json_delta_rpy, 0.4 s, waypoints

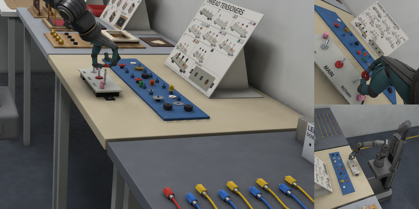R 429 -69 76, 5 1 -100, 99 11 5, 10, tips 15 23 91, 15 53 92, 6 37 54. Base. Camera 35 -1536 470, 34 89 -31, 94 -33 8

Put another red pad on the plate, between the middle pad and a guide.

{"arm": {"position": {"x": -0.5, "y": -1.1, "z": -3.2}, "rotation": {"roll": -0.3, "pitch": 0.2, "yaw": -0.4}, "grip": 0.00, "thumb": {"thumb_x": 0.0, "thumb_y": 2.8, "thumb_z": -1.4}, "index": {"index_x": 0.4, "index_y": -4.7, "index_z": -2.2}, "middle": {"middle_x": 0.0, "middle_y": 0.0, "middle_z": -0.1}}, "base": {"forward": 0.1, "left": -0.4, "turn_left": -0.1}}
